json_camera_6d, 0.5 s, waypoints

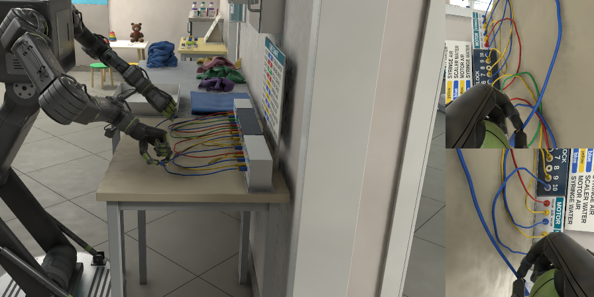R -179 49 1453, 37 88 -30, 81 -14 57, 0, tips 18 36 106, 19 55 107, 7 44 68, -10 41 60, -21 41 55. L -195 -112 1905, 55 61 57, -48 -33 81, 0, tips 18 -36 106, 19 -54 108, 6 -45 63, -10 -43 56, -22 -42 51. Base. Camera 597, 3 -94 -34
{"right": {"position": [-0.179, 0.049, 1.453], "rotation": [-0.454, 0.454, 0.767, 0.812, -0.144, 0.566], "gripper": 0.000, "thumb": [0.018, 0.036, 0.106], "index": [0.019, 0.055, 0.107], "middle": [0.007, 0.044, 0.068], "ring": [-0.010, 0.041, 0.060], "little": [-0.021, 0.041, 0.055]}, "left": {"position": [-0.195, -0.112, 1.905], "rotation": [-0.683, 0.722, -0.110, -0.480, -0.331, 0.813], "gripper": 0.000, "thumb": [0.018, -0.036, 0.106], "index": [0.019, -0.054, 0.108], "middle": [0.006, -0.045, 0.063], "ring": [-0.010, -0.043, 0.056], "little": [-0.022, -0.042, 0.051]}, "base": [0.000, 0.000, 0.000]}

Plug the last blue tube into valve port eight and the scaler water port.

{"right": {"position": [-0.102, 0.045, 1.429], "rotation": [-0.640, 0.487, 0.594, 0.557, -0.239, 0.795], "gripper": 0.000, "thumb": [0.018, 0.041, 0.104], "index": [0.020, 0.050, 0.106], "middle": [0.007, 0.044, 0.064], "ring": [-0.010, 0.042, 0.057], "little": [-0.022, 0.042, 0.052]}, "left": {"position": [-0.122, -0.096, 1.816], "rotation": [-0.769, 0.633, 0.090, -0.177, -0.345, 0.922], "gripper": 0.000, "thumb": [0.018, -0.041, 0.104], "index": [0.020, -0.050, 0.106], "middle": [0.006, -0.044, 0.063], "ring": [-0.010, -0.043, 0.056], "little": [-0.021, -0.041, 0.052]}, "base": [0.000, 0.000, 0.000]}
